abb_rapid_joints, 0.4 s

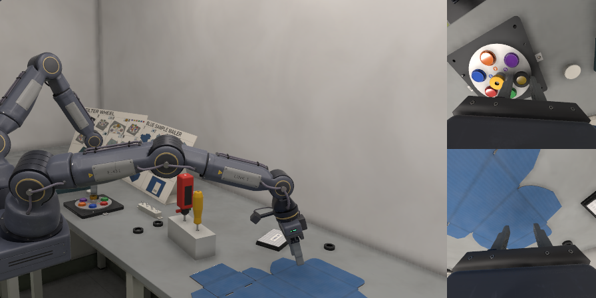R joints 34 67 -8 25 -10 58 3, 622 -622 61, 24 -18 -95, 60 80 0, 51. L joints -1 42 -10 109 -28 30 -13, 435 238 35, 0 1 -100, 51 86 0, 34. Torso joints 587. Base. Camera -340 -1339 651, 66 71 -24, 74 -67 4
T_ROB_R: MoveAbsJ [33.6,67.3,-7.8,25.2,-10.2,58.5,2.7], vmax, fine, tool0;
T_ROB_R: g_MoveTo 50.9;
T_ROB_L: MoveAbsJ [-0.9,41.5,-10.1,109.1,-27.6,30.3,-13.1], vmax, fine, tool0;
T_ROB_L: g_MoveTo 34.5;
Set_torso [587.4];
Set_base [0.0,0.0,0.0];

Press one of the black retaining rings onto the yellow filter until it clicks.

T_ROB_R: MoveAbsJ [33.7,67.0,-7.8,25.7,-10.1,58.3,2.6], vmax, fine, tool0;
T_ROB_L: MoveAbsJ [-0.9,41.0,-10.0,109.7,-27.4,30.0,-12.8], vmax, fine, tool0;
T_ROB_L: g_MoveTo 49.5;
Set_base [0.1,0.1,0.0];
